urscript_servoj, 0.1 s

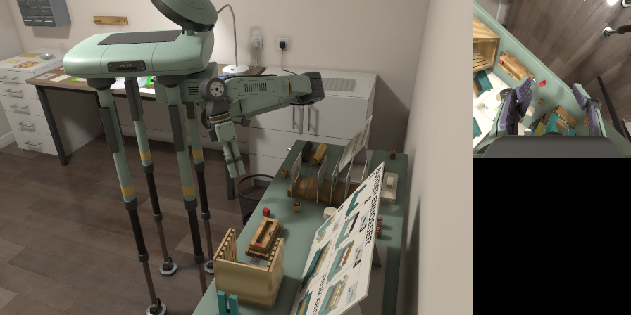R joints 10 107 58 135 -105 -102 11, 304 -343 140, 21 -27 -94, -30 89 -33, 74. Torso joints 553. Base. Camera 405 -1345 760, -8 86 -50, 100 5 -6
servoj([0.1785, 1.8716, 1.0076, 2.3541, -1.8314, -1.7769, 0.1922])
rq_move(97)
set_torso([0.553])
set_base([0.000, 0.000, 0.0000])

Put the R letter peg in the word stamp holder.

servoj([0.0001, 1.8347, 1.0302, 2.3428, -1.8480, -1.7714, 0.4796])
rq_move(166)
set_torso([0.554])
